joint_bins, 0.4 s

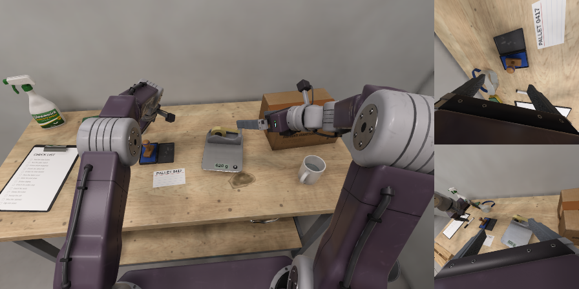R joints 21 19 115 80 47 74, 535 -172 293, 64 52 -57, 50 -84 -20, 110. L joints -6 56 57 -27 50 82, 651 218 164, 35 31 -88, -85 49 -16, 110. Torso joints 764. Camera 21 -8 773, 66 -6 -75, -9 -100 0

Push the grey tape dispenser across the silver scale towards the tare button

100 187 49 71 102 236 255 127 121 130 129 133 127 255 128
